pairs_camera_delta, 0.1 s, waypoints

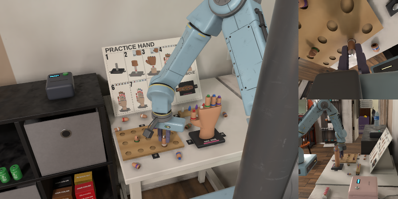R 46 135 876, 3 86 52, 95 13 -28, 15. Base. Camera 608, -3 -86 -51

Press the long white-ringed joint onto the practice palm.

position x=-1 y=-25 z=-15 rotation rx=+0.1 ry=+0.0 rz=+0.0 grip=-5 | base forward=+0 left=+1 turn_left=+0.0
